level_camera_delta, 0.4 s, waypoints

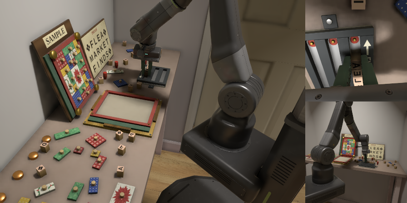R 13 539 976, 3 99 13, -98 0 19, 16. Camera 575, 4 58 81, 100 -7 0

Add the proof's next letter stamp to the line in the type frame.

R500500501500500500511
